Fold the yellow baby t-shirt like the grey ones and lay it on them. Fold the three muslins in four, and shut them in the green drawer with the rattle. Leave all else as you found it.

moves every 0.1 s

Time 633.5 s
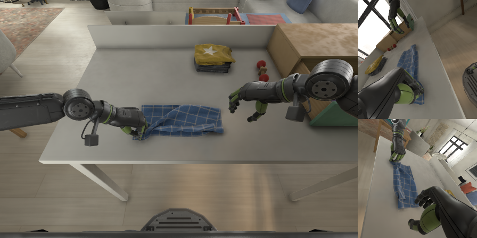C554 R552601332495600504422494562043t515518625i521575625m504576625r487576622l473578609e630561266 L468624326505600501405505470000t514454623i524454624m504452626r487453621l472451610e382552282 E500554

Li496509495
hold
Li496511495
hold
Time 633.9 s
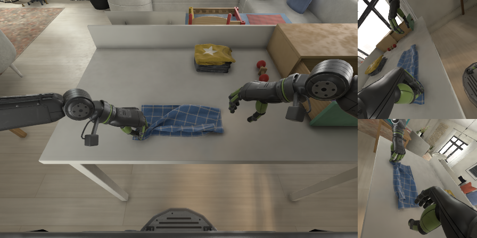C554 R552601332495600504422494562043t515518625i521575625m504576625r487576622l473578609e630561266 L468624326505600501405505470000t514452623i525455624m504451626r487453621l472451610e382552282 E500554

Li496511495
Li495508496
Li495508496
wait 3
Li496510496
hold
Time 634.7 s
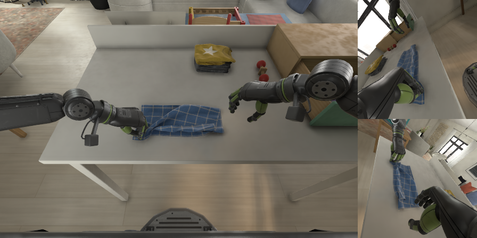C554 R552601332495600504422494562043t515518625i521575625m504576625r487576622l473578609e630561266 L468624326505600501405505470000t513452623i521454624m504451626r487453621l472451610e382552282 E500554

Li497511495
hold
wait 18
L500497499
L500494499
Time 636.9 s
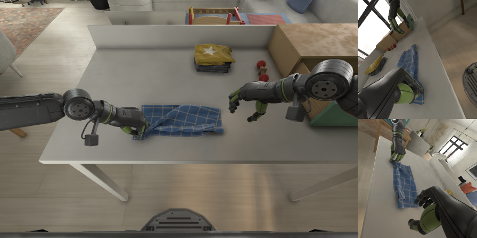C554 R552601332495600504422494562043t515518625i521575625m504576625r487576622l473578609e630561266 L468624326505600501405505470000t513452623i522455624m504451626r487453621l472451610e382552282 E500554

L500490500
L500488500
L500488500
L499488500
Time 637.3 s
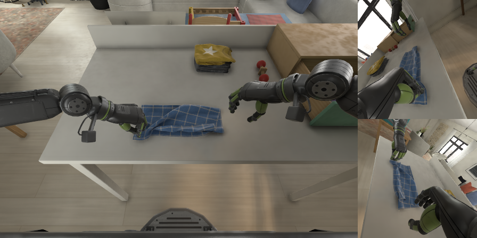C554 R552601332495600504422494562043t515518625i521575625m504576625r487576622l473578609e630561266 L468620326505600501405505470000t513452623i522455624m504451626r487453621l472451610e381550281 E500554

L499490500
L500493499t502506502i499495501m500499499r500496500l500496500
L500496499t501506502i500494502
Lt501506501m500499500
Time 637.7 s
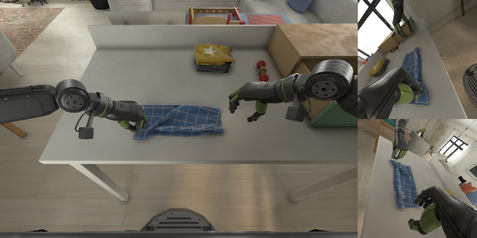C554 R552601332495600504422494562043t515518625i521575625m504576625r487576622l473578609e630561266 L468617326505600501405505470000t512453623i522453625m503449626r487451621l473448609e381549281 E500554

Lt501504500
Li501497501
Lm499500500
Lt500502500i501497501
Li501497501
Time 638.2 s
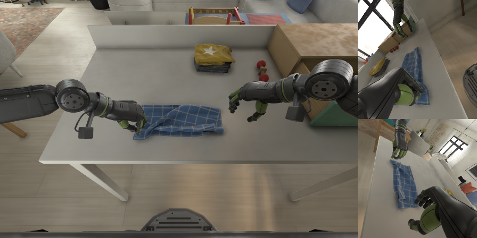C554 R552601332495600504422494562043t515518625i521575625m504576625r487576622l473578609e630561266 L468617327505600501405505470000t512453621i523452625m502449626r487449621l472447610e381549281 E500554

hold
Li501498501
Li502497501r500499500
L500499499501502500500t500508501i502493502m499495500r500494501l499495500e501496502
L500499498501504501500t499518502i502483503m499486502r500488501l499489500
L501499498500505501500t499524501i501480501m500485500r500484500l499483500
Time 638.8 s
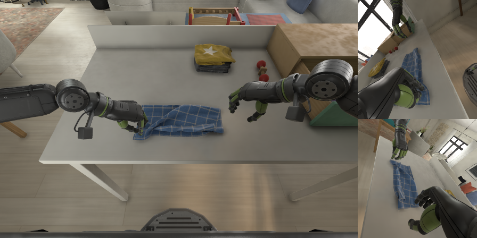C554 R552601332495600504422494562043t515518625i521575625m504576625r487576622l473578609e630561266 L468617326505600502404505472003t512461622i525444627m502443627r487443622l472442610e381548281 E500554

L501499498500506501500t500518501i500482501m501485500r500489500l501485500
L500499498500506501500t501510501i499490499m502491499r500490499
L500499497500505501500t502503500i498497498l501496499
L501500497500505501500t502500500i497500498
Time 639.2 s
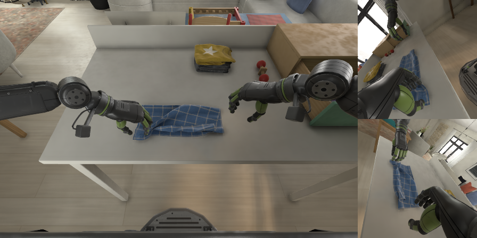C554 R552601332495600504422494562043t515518625i521575625m504576625r487576622l473578609e630561266 L468617326504600501402504480036t512479624i524427627m503429626r487430622l472428610e382549283 E500554

L500500497500505501500m500500499r500499500l500499500
L500499498500505501500i499500500
L500499498500506501500t501500501
L501499498500506501500
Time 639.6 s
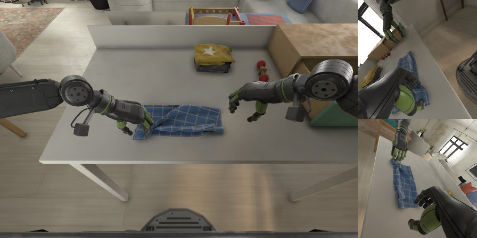C554 R552601332495600504422494562043t515518625i521575625m504576625r487576622l473578609e630561266 L468617325502600501401502489036t514479624i522428626m503428625r487428621l472426609e383549284 E500554

L501499498500505501500t501499501i499501500m501500500
hold
hold
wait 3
L499500499
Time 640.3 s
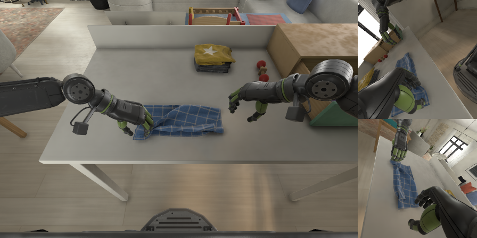C554 R552601332495600504422494562043t515518625i521575625m504576625r487576622l473578609e630561266 L468617325501600500400501493034t515478625i521429626m504428625r487428621l472426609e383549285 E500554

hold
hold
hold
L500505501
L501511502
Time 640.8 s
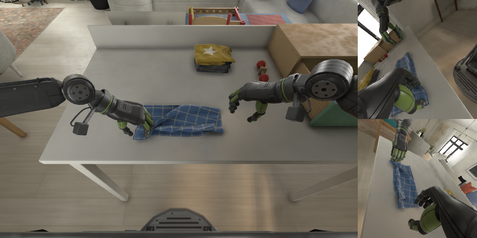C554 R552601332495600504422494562043t515518625i521575625m504576625r487576622l473578609e630561266 L468618325501600500400501493034t515478625i521429626m504428625r487428621l472426609e384550285 E500554

L502513502
L502512501
L501507500
hold
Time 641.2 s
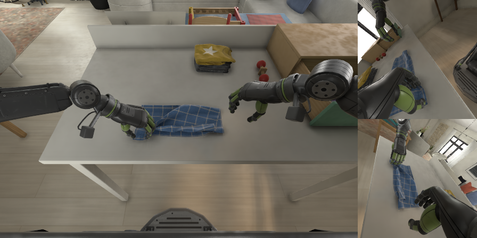C554 R552601332495600504422494562043t515518625i521575625m504576625r487576622l473578609e630561266 L469623326501600500400501493034t515478625i521429626m504428625r487428621l472426609e385552286 E500554

L500499499
hold
L500500500
L500503500
L500506499
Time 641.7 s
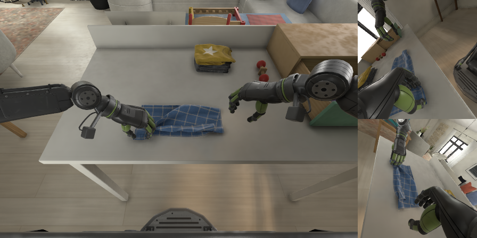C554 R552601332495600504422494562043t515518625i521575625m504576625r487576622l473578609e630561266 L469624326501600500400501493034t515478625i521429626m504428625r487428621l472426609e385553287 E500554

L500506499
L500505499
hold
hold
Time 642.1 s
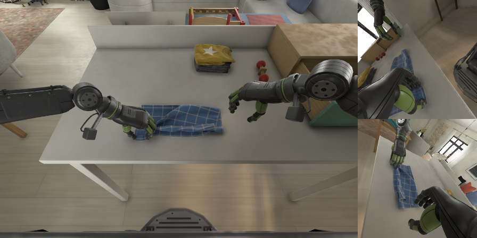C554 R552601332495600504422493562043t515518625i521575625m504576625r487576622l473578609e630562266 L469625327501600501400501493035t515478625i521429626m504429625r487428621l472426609e385553287 E500554

L499503499
Lm499500500
L499502499500500500500
hold
Lt500499499
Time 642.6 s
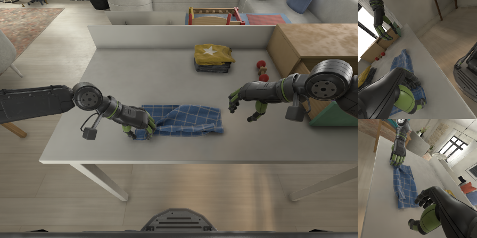C554 R552601332495600504422494562043t515518625i521575625m504576625r487576622l473578609e630562266 L469625327501600501400501493034t515478625i521429626m504429625r487428621l472426609e385553287 E500554

hold
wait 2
Lt500501501
Lt500497501i500506500m500504501r500504500l500505500
L499502498
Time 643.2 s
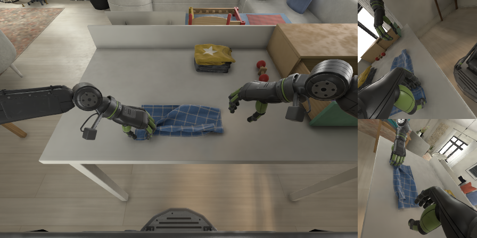C554 R552601332495600504422494562043t515518625i521575625m504576625r487576622l473578609e630562266 L469625327501600501400501493033t515477624i521429626m504429625r487428621l472426609e385553287 E500554

L499503498t500495500i500507500m501505500r500504500l500505500
Lt500494500i500506500m501505500r500504500l500505500
Li500506500m500505500r500504500l500505500
L500503499t500493500i500507500m500505500r500504500l500506500
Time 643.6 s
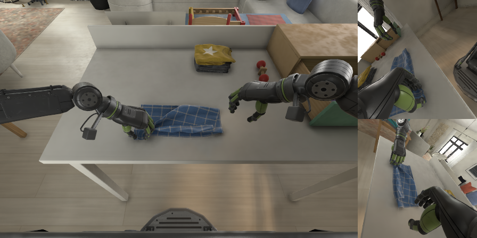C554 R552601332495600504422494562043t515518625i521575625m504576625r487576622l473578609e630562266 L469625327501600501400501493023t515475625i521439626m504436625r487435621l472435609e385553287 E500554

L500502499t500492499i500507499m500505500r500504500l500506500
Lt499491499i500507499m500505500r500504500l500506500
Lt500492499i500506500m500505500r500504500l500506500
L500502498t500494499m500505500r500504500l501506500
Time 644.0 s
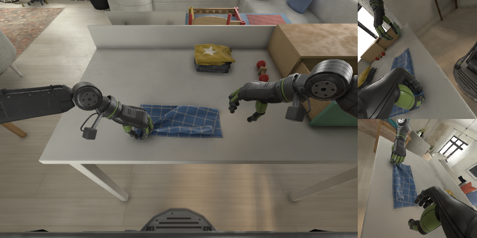C554 R552601332495600504422494562043t515518625i521575625m504576625r487576622l473578609e630562266 L469625327500600501400500493010t515469625i521446625m504442625r487439621l472441609e386553287 E500554

Lt500494500i500506499m500505500r500505500l501506500
Lt500495500m500505500r500505500l500506500
L499503498t500495500i500504499m500505500r500505500l500505500
Lt500493499m500505500r500505500
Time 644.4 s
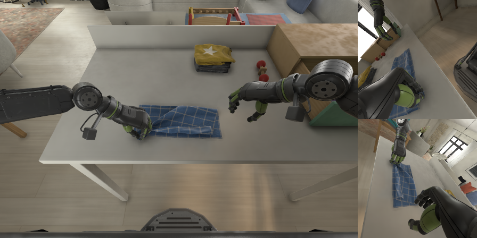C554 R552601332495600504422493562043t515518625i521575625m504576625r487576622l473578609e630561266 L469625327501600501400501493000t515464625i521451625m504449625r487446621l472450610e385553287 E500554

Lt500492499m500505500r500505500
L500502499t500492499r500505500
Lt501486495i499507497m500503498r500504500
Lt502475490i498513494m501506496
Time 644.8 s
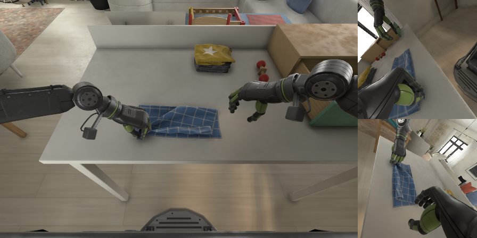C554 R552601332495600504422494562043t515518625i521575625m504576625r487576622l473578609e630562266 L469625327501600501400501493000t515463626i522450626m504451626r487452622l472451610e385553287 E500554

Lt504467485i497518492m501509495
L499502498
hold
hold
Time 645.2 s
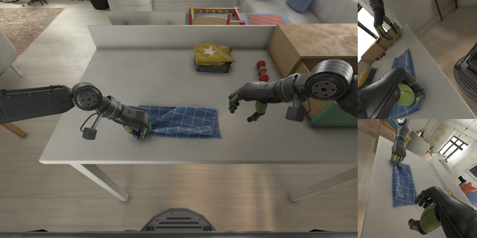C554 R552601332495600504422494562043t515518625i521575625m504576625r487576622l473578609e630562266 L469625327501600501400501493000t515461625i522451625m504452625r487453622l472451610e385553287 E500554

L500503498
hold
hold
hold
L500502498
hold
hold
hold
L500503498
hold
hold
hold
L499502498
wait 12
L500500498
L500497499
L500492499
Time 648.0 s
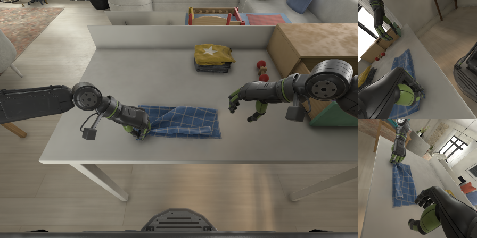C554 R552601332495600504422494562043t515518625i521575625m504576625r487576622l473578609e630561266 L469625326501600501400501493000t515461625i523451625m504452626r487453622l472451610e385553287 E500554

L500488500
L500486500
L500486500
L499489500
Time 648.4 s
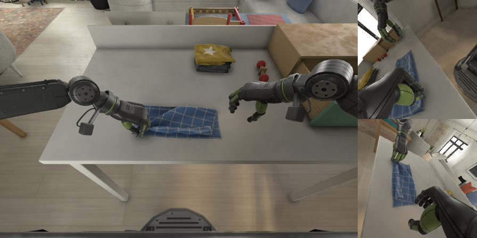C554 R552601332495600504422494562043t515518625i521575625m504576625r487576622l473578609e630561266 L469619327501600501400501493000t515460625i523451625m504451626r487453622l472451610e385551286 E500554

L499493500
L500496500
hold
hold
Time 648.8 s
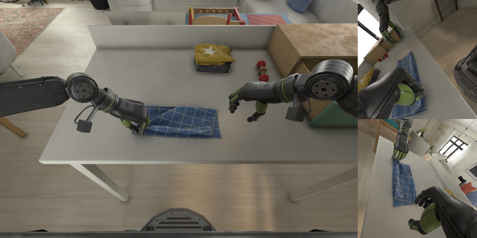C554 R552601332495600504422494562043t515518625i521575625m504576625r487576622l473578609e630561266 L469618327501600501400501493000t514460625i523451625m504451626r487453622l472451610e385551286 E500554

hold
hold
hold
hold
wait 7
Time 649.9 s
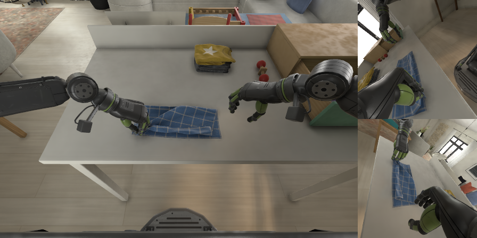C554 R552601332495600504422494562043t515518625i521575625m504576625r487576622l473578609e630561266 L469618327501600501400501493000t514460625i523451625m504451626r487453622l472451610e385551286 E500554

hold
hold
hold
hold
hold
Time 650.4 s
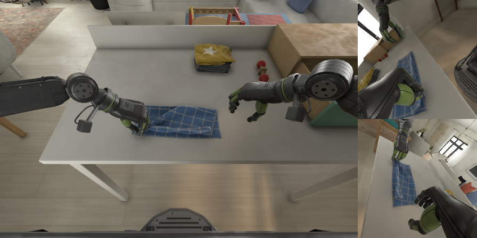C554 R552601332495600504422494562043t515518625i521575625m504576625r487576622l473578609e630561266 L469618327501600501400501493000t514460625i523451625m504451626r487453622l472451610e385551286 E500554

hold
hold
hold
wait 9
L499495499499500499500
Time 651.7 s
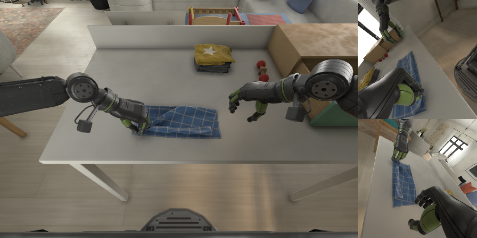C554 R552601332495600504422494562043t515518625i521575625m504576625r487576622l473578609e630561266 L469618327501600501400501493000t514460625i523451625m504451626r487453622l472451610e385551286 E500554

L499491499499499499500
L498487499498498498500
L499484499497497497500
L498483500497497497500
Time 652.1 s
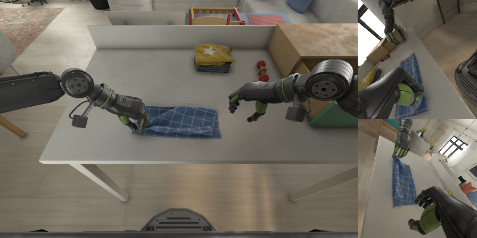C554 R552601332495600504422494562043t515518625i521575625m504576625r487576622l473578609e630561266 L469614327503600498400503491000t514460625i522451625m504451626r487453622l472451610e383550285 E500554

L498483499497497498500
L498483500497497498500
L498483499497497497500
L498483500497497497500
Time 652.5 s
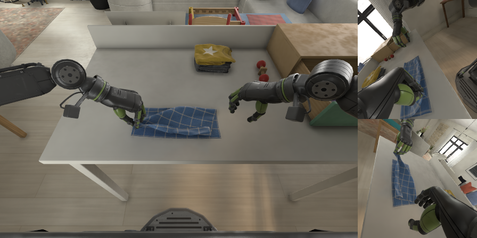C554 R552601332495600504422494562043t515518625i521575625m504576625r487576622l473578609e630561266 L468606327508599493401507486000t514460625i522451625m504451626r487453622l472451610e382548283 E500554

Re500499501 L498483500497497497500e498493497
L498483500497497497500
L498483499497498497500
L498482499496498497500
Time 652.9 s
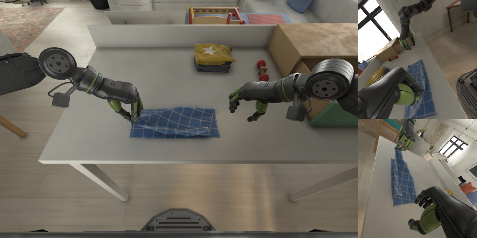C554 R552600332495600504422494562043t515518625i521575625m504576625r487576622l473578609e630561266 L468598327513599489402510481000t514460625i523451625m504451626r487453622l472451610e381546281 E500554

L498483500496497498500
L498483500497497498500
L498484499497497497500
L498486499
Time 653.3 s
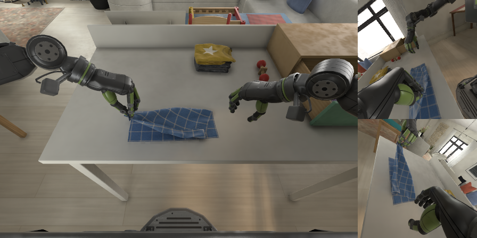C554 R552600332495600504422494562043t515518625i521575625m504576625r487576622l473578609e630561266 L467591327517597484404513476000t514460625i523451625m504451626r487453622l472451610e380545280 E500554

L499490499499499499500
L499494499499499499500
hold
L500499499
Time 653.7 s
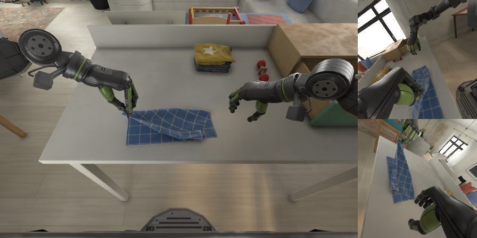C554 R552600332495600504422494562043t515518625i521575625m504576625r487576622l473578609e630561266 L467589327519597483404514475000t514460625i523451625m504451626r487453622l472451610e380544279 E500554

hold
hold
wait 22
R495499499500497500500t500504500i500496500m500496501r500496500l500496500 L498501504501500501500
R490500499500492499500t500506499i500497500m500499500 L496503509502501502500
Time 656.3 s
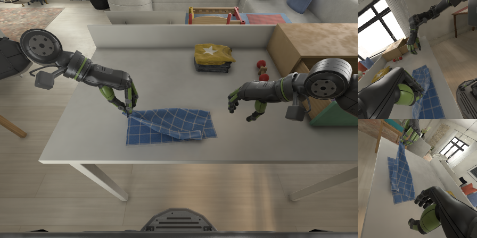C554 R551600332495600504421494560041t515519625i521574625m504575625r487575622l473577609e630561267 L466589328518597484404514475000t514460625i523451625m504451626r487453622l472451610e380544280 E500554

R486501499500488499500t501518496i500491498m500496499 L494506514503502503500
R482502499500485499500t500505499i500497499m500498499 L492508518504501504500
R481503499500484499500t501512498i500493499m500495500 L492510519504501504500e507498510
R482504499500484499500t499492502i500504501m500500501 L492511519504502504500
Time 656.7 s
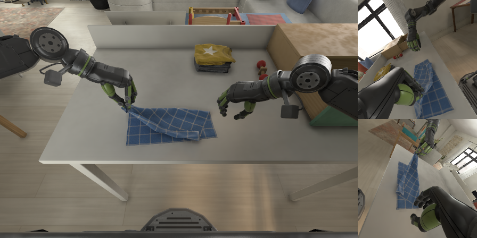C554 R543602332496600502408495540021t516532622i521566624m504570625r488572622l473574609e626565274 L463594336512599488403509478000t514460625i523451625m504451626r487453622l472451610e382545283 E500554

R484504499500486498500i500504501 L493511519504502504500
R485505499499488498500 L495512518503501504500
R486505499500490499500 L496511518503501503500
R487507499500492500500 L496512517503501502500
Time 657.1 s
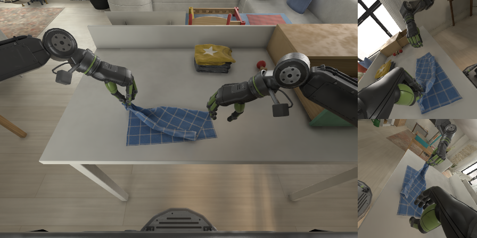C554 R537605331498600501403497523034t515523624i521571625m504572625r488572622l473574609e620568281 L460600345507599493402505480000t514459625i523451625m504451626r487453622l472451610e386546288 E500554

R488508499500494500500 L496514517503501502500
R488509499500494500500 L496514517503501503500
R488510499500493499500 L496515517503501503500
R489511499500493499500 L497515517503500502500
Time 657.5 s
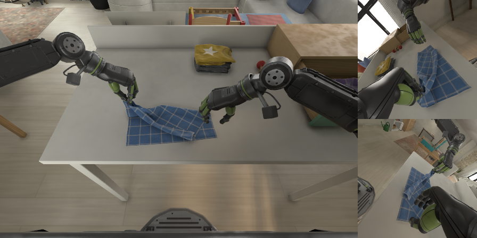C554 R532610331498600501401498513034t515523624i521571625m504572625r488572622l473574609e616571285 L459606353503600496402503482000t514459625i523451625m504451626r487453622l472451610e390549292 E500554

R490511499500494500500 L498516517503500502500e510504510
R491512499500494500500 L498516516503501503500
R494510499500495499500 L499513512
R496506499500496500500 L500509508502500501500
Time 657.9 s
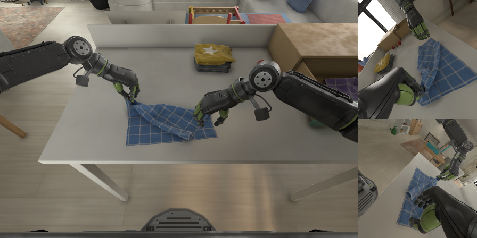C554 R528614331499600500400499505034t515523624i521571625m504572625r488572622l473574609e613573288 L458613359500600499401500483000t514459625i523451625m504451626r487453622l472451610e394551296 E500554

R498503499500498500500 L500504503
hold
hold
L500499499
hold
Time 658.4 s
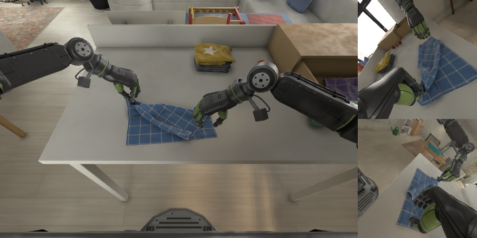C554 R528615331499600500400499504034t515523624i521571625m504572625r488572622l473574609e612574289 L458613360500600500402500483000t514459625i523451625m504451626r487453622l472451610e394551296 E500554

hold
hold
hold
L501498499
hold
L501498499
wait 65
L500499498t504474488i497514494m501507496r500498500l499498500
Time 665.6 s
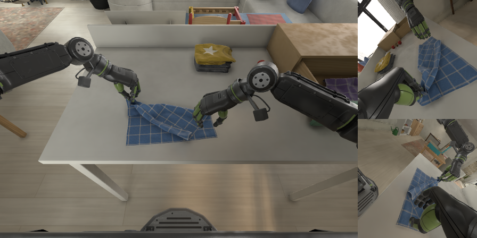C554 R528615331499600500400499504034t515523624i521571625m504572625r488572622l473574609e612574289 L458613360500600500402500483000t514459625i522451625m504451626r487453622l472451610e395551296 E500554

Lt503491495i499497500m500495498r500491501l498491501
L499498497t502513500i500480502m500484500r500481501l498477501
L498498497t503522500i501475500m500474501r499475500l501475500
L498498496t502524501i500478498m500479500r501482499
